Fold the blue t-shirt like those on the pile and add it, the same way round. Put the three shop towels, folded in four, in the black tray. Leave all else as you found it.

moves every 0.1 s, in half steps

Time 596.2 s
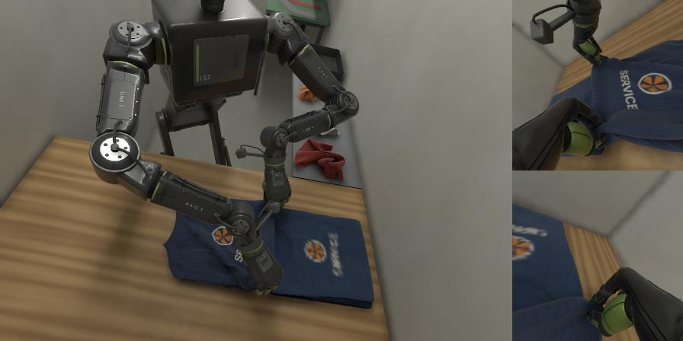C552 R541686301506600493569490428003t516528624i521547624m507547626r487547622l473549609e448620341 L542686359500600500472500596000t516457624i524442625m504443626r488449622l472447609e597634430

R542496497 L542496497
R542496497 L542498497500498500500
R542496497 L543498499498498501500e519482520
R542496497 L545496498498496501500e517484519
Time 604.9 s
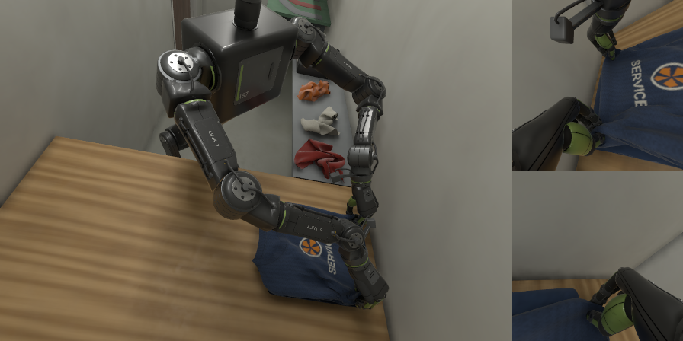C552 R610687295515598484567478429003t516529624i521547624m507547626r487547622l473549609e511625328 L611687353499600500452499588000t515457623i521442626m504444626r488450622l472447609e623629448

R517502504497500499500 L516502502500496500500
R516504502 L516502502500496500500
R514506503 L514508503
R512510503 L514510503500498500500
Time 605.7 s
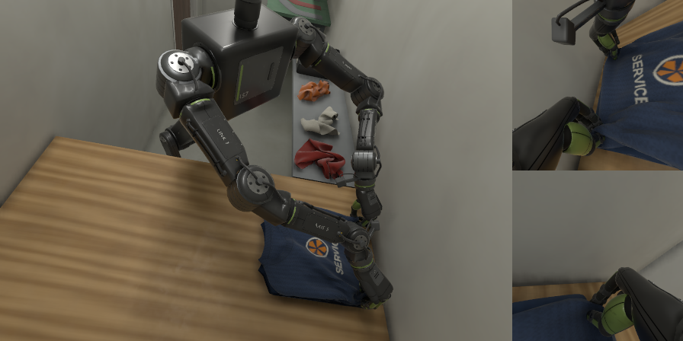C552 R616691296515597483567477429003t516529624i521547625m507548626r487547622l473549609e518628335 L617691354500600500450500586000t515457623i521442626m504443626r488450622l472447609e623631449

L501506502e500496496
hold
hold
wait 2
R498498501
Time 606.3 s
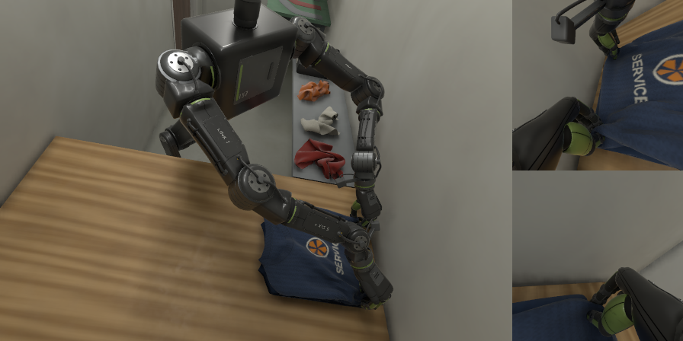C552 R616692296515597483567477429003t516529624i521547625m507548626r487547622l473549609e519628336 L617692354499600500449500586000t515457623i521442626m504443626r488450622l472447609e623630449

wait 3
R498498501
hold
R498498501
hold
Rt503535485i498482491r500501500 Lt504470484i498519492
Rt502526491i499493496m498497496r499506500l498505501 Lt503482491i499511495m500505496r499495501l499495501
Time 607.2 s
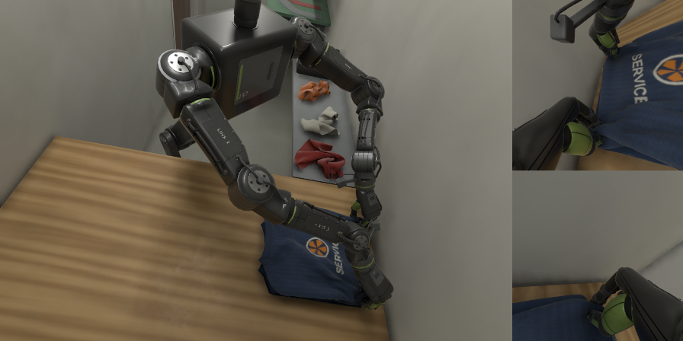C552 R616691296515597483567477429003t516529624i521547625m507548626r487547622l473549609e519628335 L617692354499600500449500586000t515457623i521442626m504443626r488450622l472447609e623630449

Rt500509498i500509500m497511499r499517502l498514501 Lt501503499i500499499m500495499r499487501l499491500
Rt499497500i500518501m498516500r499519501l499516501 Lt501517501i501491500m500489499r500483501l500484500
Rt499494501i500518500m499518500r501511499l501515500 Lt500519501i500490500m500489500r501488499
Rt500492501i500515499r501507498l502508499 Lt500517501i500490500l501492500
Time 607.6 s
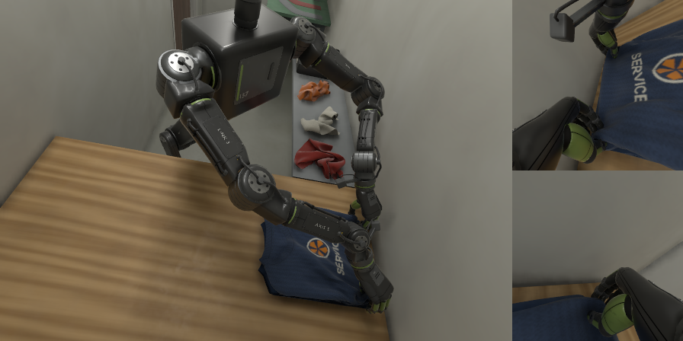C552 R616691296515597483567477429021t515528624i521564626m504564625r487565622l471566610e519628335 L618692354499600500449499586021t515470624i521434625m504434625r487433622l472432610e623630449

Ri500505500m500505500l501504499 Lt500510500i500494500m500498500r500498499
Rt500495500i500499500 Lt500501500i500499500
Rm500499500l500501500 Lt500497500i500502500
Lt500493500i500501500m500501500r500503500l500504500
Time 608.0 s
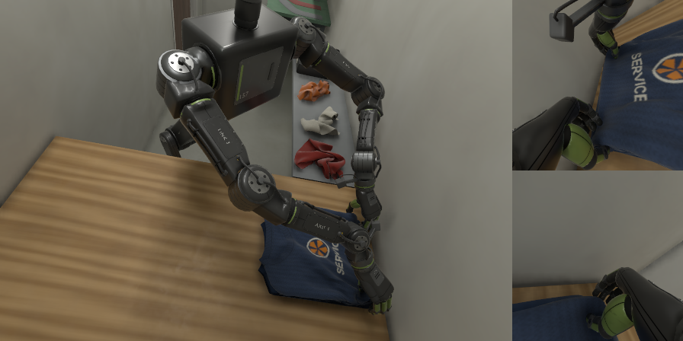C552 R616691296515597483567477429029t515525624i521569625m504569625r487569621l472570609e519628335 L618692354499600500449499586032t515478624i521430625m504431625r488431621l473429610e623630449

Rm500499500 Lt501487497i500504499m500503499
Rt500502500i500499500r500495500l500495500 Lt501483496i500507499m500505499r500503500
Rt500507499i500497499m500498499 Lt501489497i500506499r500503500l500502500
Rt500510498i500495499m500497499r500496500 Lt500497500i500502500l500502500
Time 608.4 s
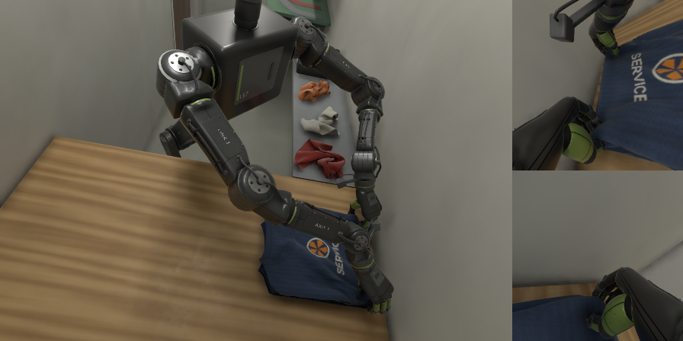C552 R616691296515597483567477429026t516527624i521567625m504568625r487565621l472567609e519628335 L618692354499600500449499586011t516462621i521436624m504436624r488435621l472433610e623630449

Rr500498500l500498500 Lt500503501r500503500l500503500
Rt500503500i500498500r500498500 Lt499504502i500499501m500500501
Rt500499501r500498500l500498500 Lt499504502r500502500l500502500
Rt500498501r500498500l500498500 Lt500503501r500502500l500502500
Rt500498501i500500501r500498500l500498500 Lm500501500r500502500
Rt500498501m500499501 Lr500502500l500502500
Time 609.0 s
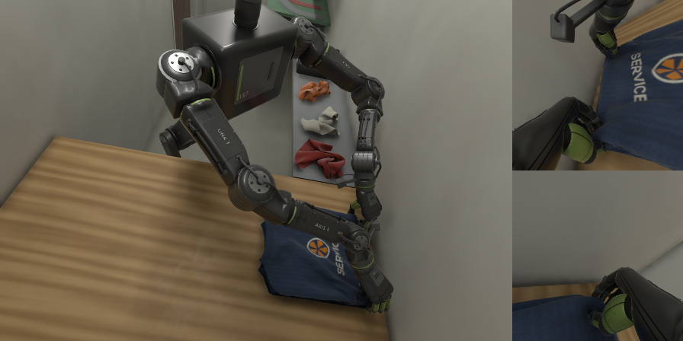C552 R616691296515597483567477429018t515532623i521564625m504566624r487562621l472563609e519628335 L618692354499600500449500586016t515467623i521435625m504436625r488439621l472438610e623630449

Rr500499500l500499500 Lt500501501
Rm500498500r500498500l500498500 L498496501t500502501
R497498503i500499500 L498492501
R497496503r500498500l500498500 L498488501m500501500
R497490503 L498484501
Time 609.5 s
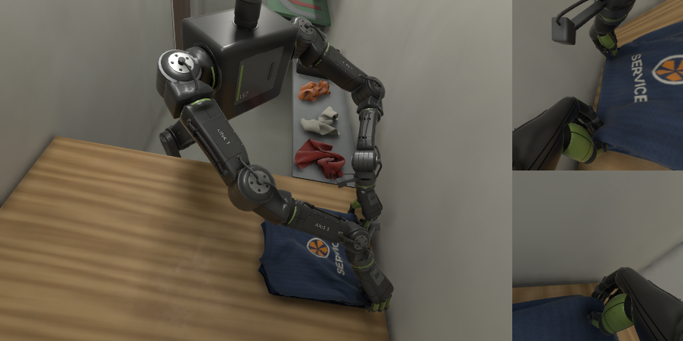C552 R616691296515597483567477429018t515531624i521564626m504564625r487559621l472561609e519628335 L618691354499600500449499586018t516469624i521435625m504437625r488441621l472439610e623630449

R496484502502500499500 L497480499499500498500r500501500
R496478502 L496476500
R494476502m500499500 L496474502
R495476504 L496474502t500506500i500497500m500494500r500490500l501492500
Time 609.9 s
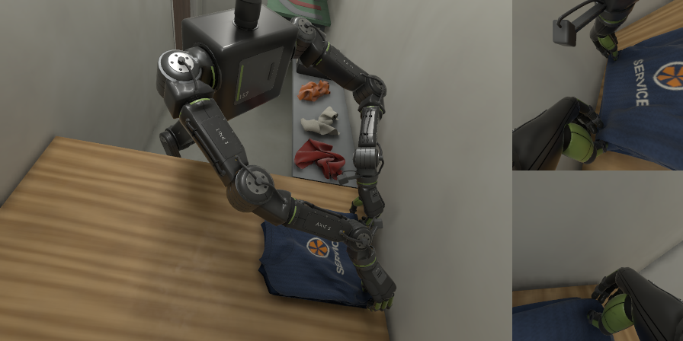C552 R616688296515597484567478429018t515530624i521563626m504564625r487558621l472560609e518626333 L617687353500600500449500586018t515469624i521435625m504438625r488442621l472439610e624628450

R495476504 L496476500r500490500
R494476502t500495500i500505500m500505500r500510500l499511500 L494476501r500492500l500493500
R492476501 L493474503i500499500l499496500
R491476504r500508500l501508500 L492474501
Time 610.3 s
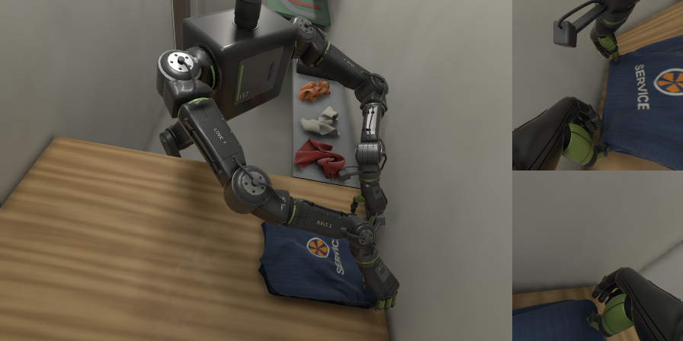C552 R615683297515597484567478429025t515527624i521567626m504567625r487566621l471568609e516624331 L617682354500600500449500586028t515474624i521432625m504432625r488431621l473430610e624626450

R491476504 L492476501
R491476504 L490478502
R491478504 L490480502
R493482503 L493484503
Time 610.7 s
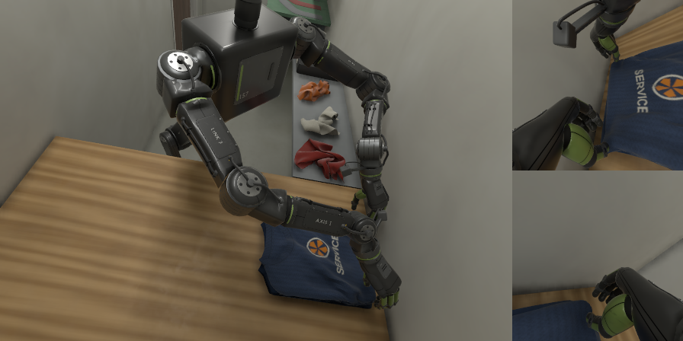C552 R614679297515597484567478429028t515525624i521568626m504568625r487568621l473571609e513622329 L615678354500600500449500586028t515475624i521432625m504432625r488431621l472429610e625625449

R494488501 L494488502
R496492502 L496492502
R496496502
hold
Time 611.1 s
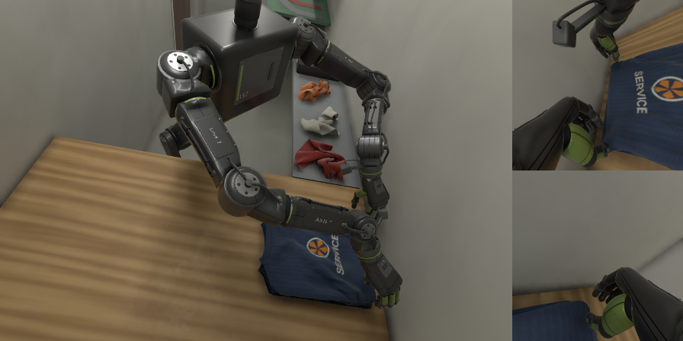C552 R613677297515597484567478429028t515525624i521568626m504568625r487568621l473571609e513621328 L615676354500600500449500586028t515475624i521432625m504432625r488431621l472429610e625624450

hold
B499500499
B495500493
B488501482
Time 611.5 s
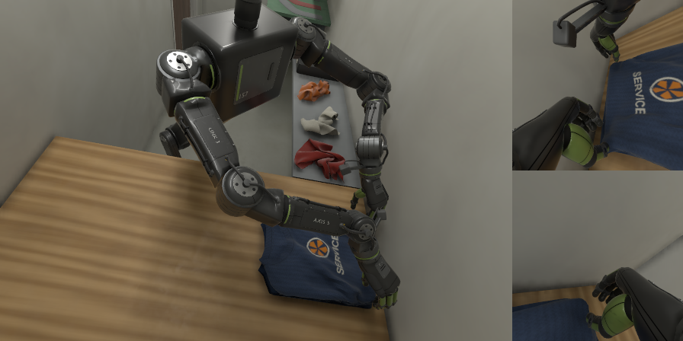C552 R611678296515598484566478428028t515525624i521568626m504568625r487568621l473571609e511621329 L613677353500600500451500587028t515475624i521432625m504432625r488431621l472429610e625624449

B480503469
B472504457
L495494504 B464505447
B459506439
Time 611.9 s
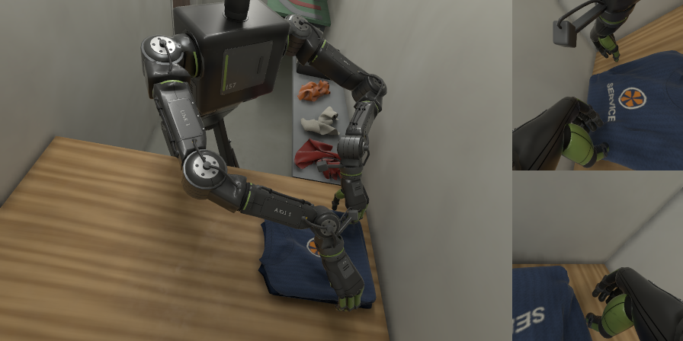C552 R588677294513598482558478421028t515525624i521568626m504568625r487568621l473571609e491621338 L596676351500600500461500592028t515475624i521432625m504432625r488431621l472429610e619624444

B455507432
B452507427
B449508424
B449508422
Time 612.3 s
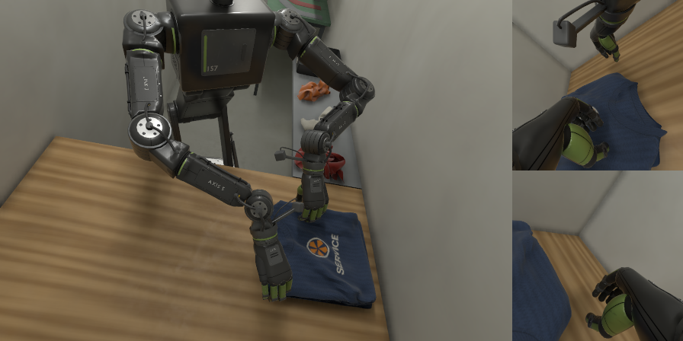C552 R538677298509598480537478410028t515525624i521568626m504568625r487568621l473571609e460621361 L560676351500600500484500599028t515475624i521432625m504432625r488431621l472429610e607624437

B450508423
B452507427
B455507433
B459506439
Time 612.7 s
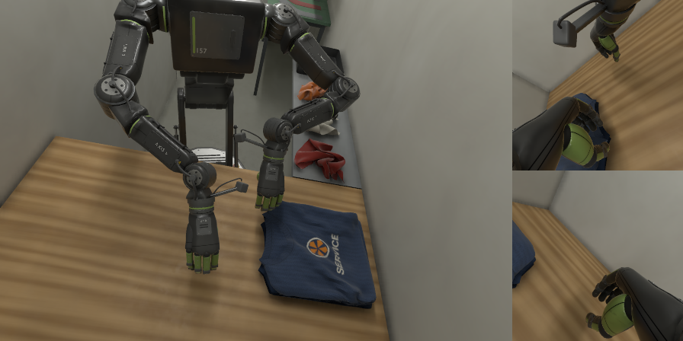C552 R497677312504597478517478404028t515525624i521568626m504568625r487568621l473571609e433622390 L530676359500600500506500600028t515475624i521432625m504432625r488431621l472429610e593624432

B465505448
B473504458
B480503470
B488501482
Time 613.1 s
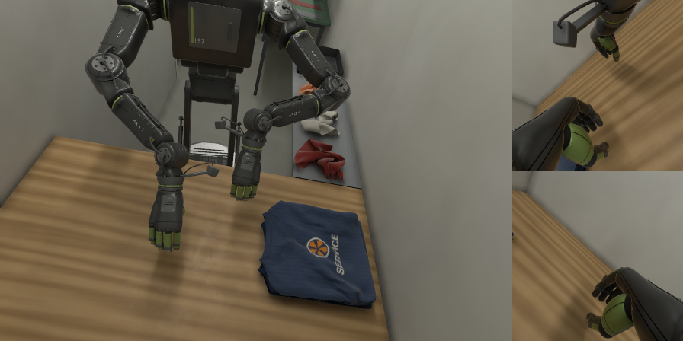C552 R477677323501597478505478403028t515525624i521568626m504568625r487568621l473571609e421622410 L515676365500600500517500599028t515475624i521432625m504432625r488431621l472429610e585624431

hold
hold
hold
hold
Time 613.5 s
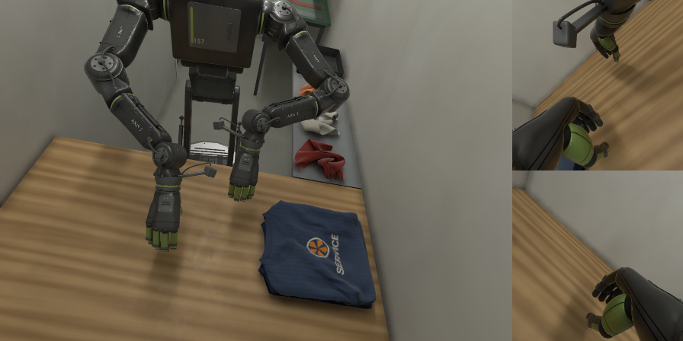C552 R476678322501598478505478403028t515525624i521568626m504568625r487568621l473571609e420622412 L514677365500600500518500598028t515475624i521432625m504432625r488431621l472429610e584624431

hold
hold
hold
hold
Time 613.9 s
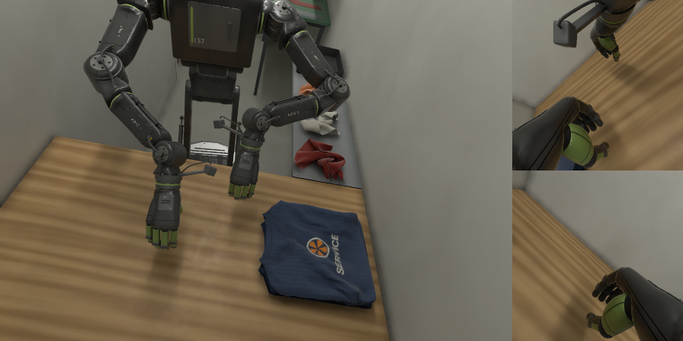C552 R476677323501597478505478403028t515525624i521568626m504568625r487568621l473571609e420621412 L514676365500600500517500598028t515475624i521432625m504432625r488431621l472429610e584624431

hold
hold
R498496505t500497500i500503500m500504500r500503500l500503500 L512494508500498500500t500503500i500497500m500497500r500497500l500497500
R497492508 L528490514
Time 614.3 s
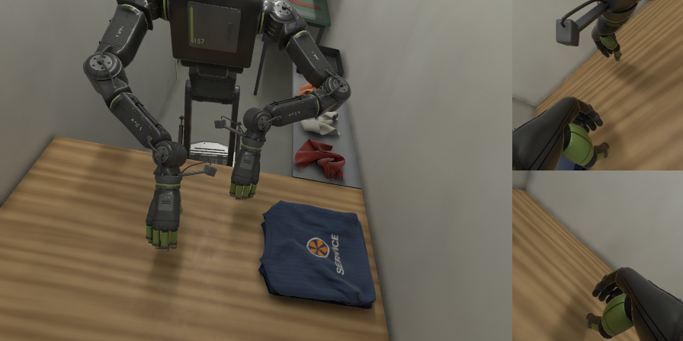C552 R476677323501598478505478403029t515525624i521569626m504569625r487569621l473571609e420622412 L515676366500600500517500599029t515475624i521431625m504431625r488430621l472428610e585624432

R496490510502500499500 L542488521500496500500
R495490513r500501500 L550486526500494500500
R488490514503502501500 L559486531500492500500
R486488517504502500500 L562486534500492500500
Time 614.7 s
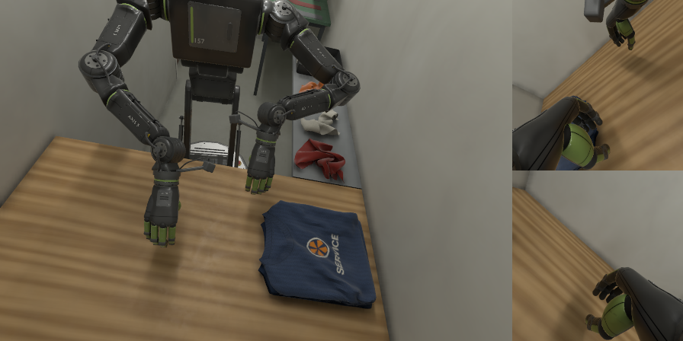C552 R474675326501598480504480402034t515523624i521571626m504572625r487572621l473574609e417621412 L528673371500600500512500599034t515477624i521429625m504429625r488428621l472426610e593623439

R484488520 L563488536500494500500
R481488521504500500500 L561492537500494500500
R481488521 L560494540502492499500
R476486521504502500500 L560494538502492499500e538478549
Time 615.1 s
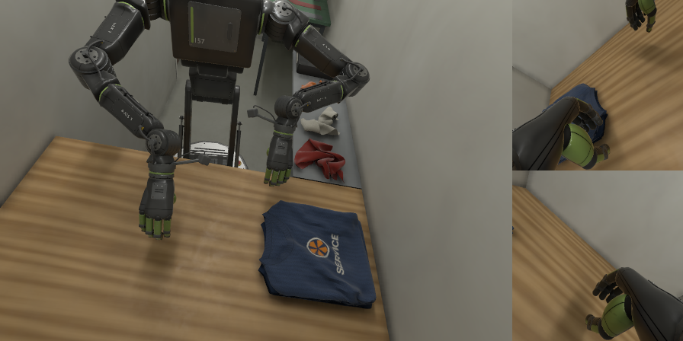C552 R471674329501598482504482402034t515522624i521571626m504572625r487572621l473574609e411620413 L540672378500600500508500600034t515477624i521429625m504429625r488428621l472426610e603620450

R475486524 L558494539500492500500
R475486524504502500500 L557494541500492500500
R474488526 L556498544500492500500
R472488527504500500500 L553498543500492500500
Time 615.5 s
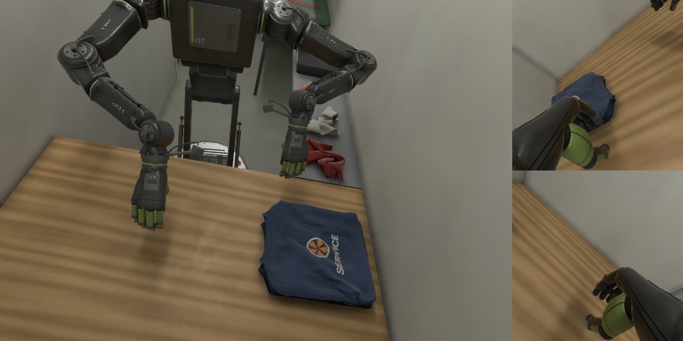C552 R465671335500599485503485401034t515522624i521571626m504572625r487572621l473574609e405618415 L554671388500600499501501600034t515477624i521429625m504429625r488428621l472426610e611616462

R471488528 L551500543502494499500
R468486527504500498500 L549500544502494499500
R465486530504498498500 L550508546500494500500
R459488532504498500500e459482515 L548514547500494500500
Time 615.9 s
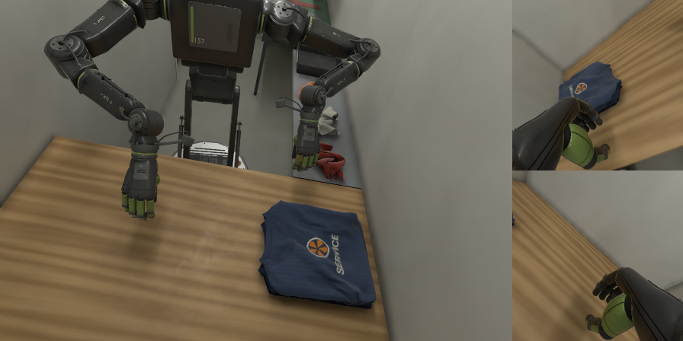C552 R459668341501599487504487401034t515522624i521571626m504572625r487572621l473574609e396617418 L565673397500600500496500600034t515477624i521429625m504429625r488428621l472426610e616611476

R457488536504498500500e456482519 L547520550500494500500
R454486535504498500500 L543524551500494500500
R454486535504496500500 L540526548500494500500
R458488533 L534524544
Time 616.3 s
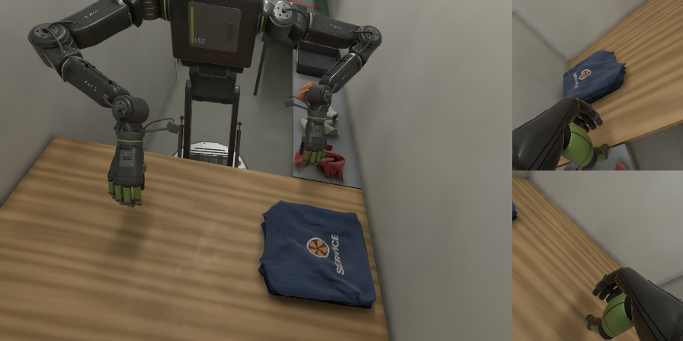C552 R449666348501600490506490401034t515522624i521571626m504572625r487572621l473574609e386614423 L575678407500600500492500600034t515477624i521429625m504429625r488428621l472426610e618606489

R464490528 L528520536500496500500
R472494521503500501500 L520514526500496500500
R485496511 L509508516
hold
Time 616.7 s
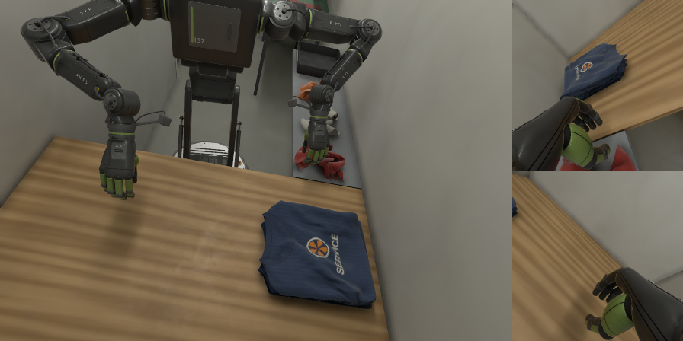C552 R445665352500600491506491401034t515522624i521571626m504572625r487572621l473574609e381613427 L578681412500600500490500600034t515477624i521429625m504429625r488428621l472426610e618603494

hold
hold
L498502501
L501508502500502500500
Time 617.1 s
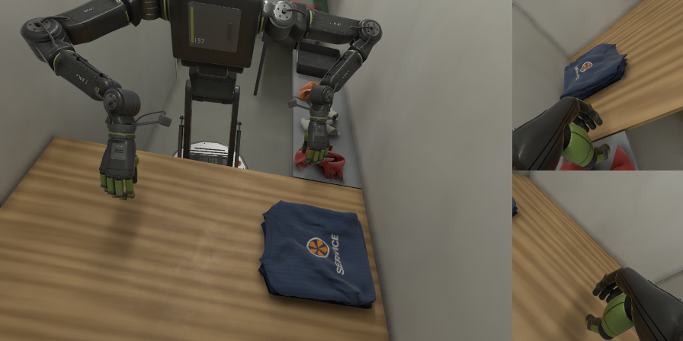C552 R445665351500600491506491401034t515522624i521571626m504572625r487572621l473574609e381613427 L578682412500600500490500600034t515477624i521429625m504429625r488428621l472426610e618603494

L501516502500504500500
L501522502500504500500
L501526502499504498500
L500526504499506498500
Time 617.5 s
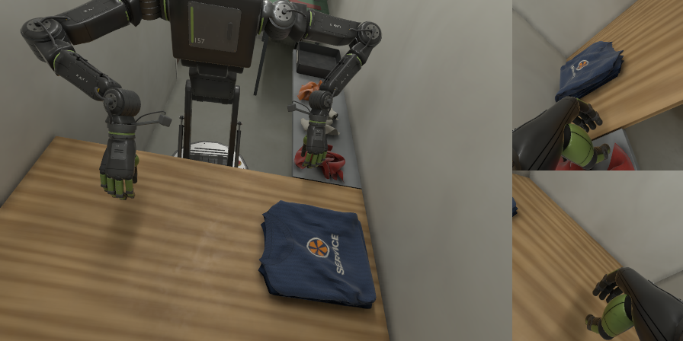C552 R445665351500600491506491401034t515522624i521571626m504572625r487572621l473574609e381613427 L579687412500600500494500600034t515477624i521429625m504429625r488428621l472426610e618604492

L502526504500506500500
L500526504500506500500
L500528504
L501528506500504500500
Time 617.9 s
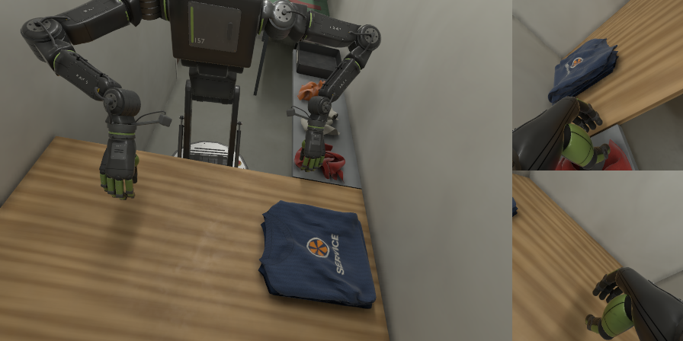C552 R445665351500600491506491401034t515522624i521571626m504572625r487572621l473574609e381613427 L579694413500600500497500600034t515477624i521429625m504429625r488428621l472426610e618606491

L501526506500506500500
L501526506
L499524507500502500500
L499520509500502500500
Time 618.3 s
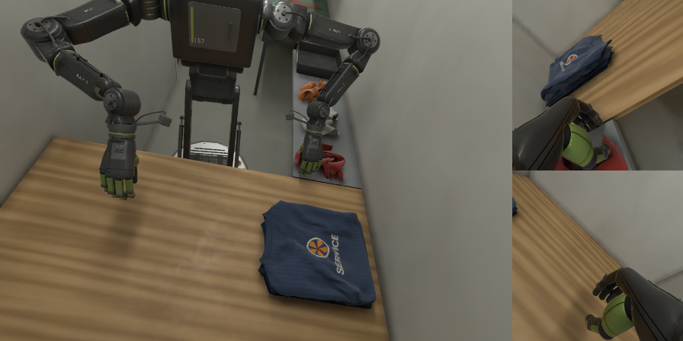C552 R445665351500600491506491401034t515522624i521571626m504572625r487572621l473574609e381613427 L580700414500600500500500600034t515477624i521429625m504429625r488428621l472426610e618608489

L499516509
L499512507
hold
hold
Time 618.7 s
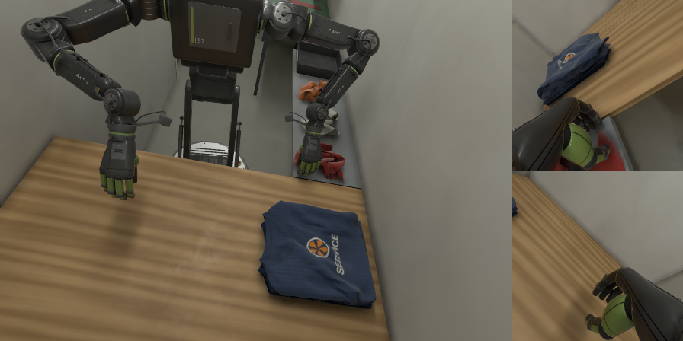C552 R445665351500600491506491401034t515522624i521571626m504572625r487572621l473574609e381613427 L580702415500600500501500600034t515477624i521429625m504429625r488428621l472426610e618609489

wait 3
L498500501
L498502501
L499504503
L499504503
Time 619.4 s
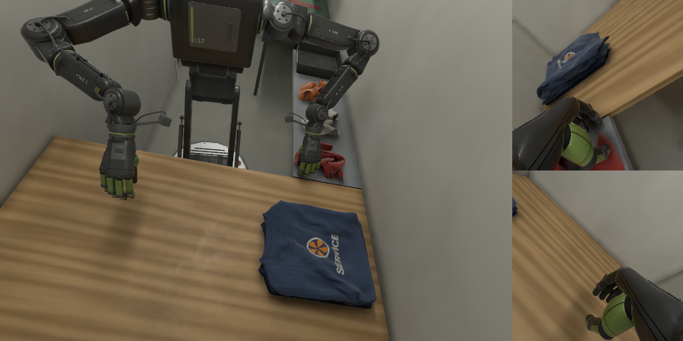C552 R445665351500600491506491401034t515522624i521571626m504572625r487572621l473574609e381613427 L580703414500600500501500600034t515477624i521429625m504429625r488428621l472426610e618610488

L499504503
L499504503
L499504503
L498504501
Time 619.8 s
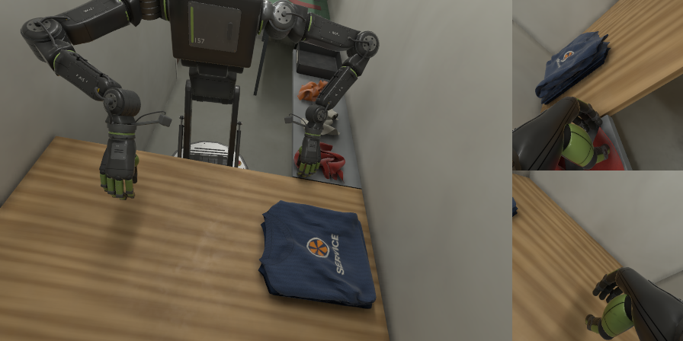C552 R445665351500600491506491401034t515522624i521571626m504572625r487572621l473574609e381613427 L580704415500600500501500600034t515477624i521429625m504429625r488428621l472426610e618610488

L498502501
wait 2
Lt500495500i500504500m500505500r500505500l500504500
hold
Li500505500m500505500r500505500l501504500
